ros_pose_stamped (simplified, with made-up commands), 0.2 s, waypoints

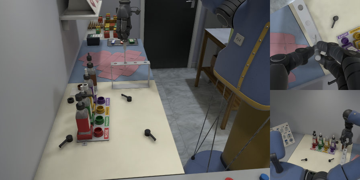R 605 -407 326, 2 3 -100, 63 78 4, 1, tips 0 -12 176, 15 12 178, -15 10 178. Base. Camera 848 684 710, -22 -80 -55, -96 26 0
pose: {position: {x: 0.6053, y: -0.4072, z: 0.3256}, orientation: {x: 0.332, y: 0.943, z: 0.017, w: 0.006}}
gripper: {position: 0.0010}
thumb: {thumb_x: 0.0000, thumb_y: -0.0125, thumb_z: 0.1764}
index: {index_x: 0.0152, index_y: 0.0119, index_z: 0.1777}
middle: {middle_x: -0.0152, middle_y: 0.0101, middle_z: 0.1777}
base: {forward: 0.0000, left: 0.0000, turn_left: 0.000}

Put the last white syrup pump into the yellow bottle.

pose: {position: {x: 0.6240, y: -0.3919, z: 0.3734}, orientation: {x: 0.332, y: 0.943, z: 0.014, w: 0.003}}
gripper: {position: 0.0000}
thumb: {thumb_x: 0.0000, thumb_y: -0.0096, thumb_z: 0.1749}
index: {index_x: 0.0152, index_y: 0.0096, index_z: 0.1767}
middle: {middle_x: -0.0152, middle_y: 0.0082, middle_z: 0.1767}
base: {forward: 0.0001, left: 0.0000, turn_left: 0.001}
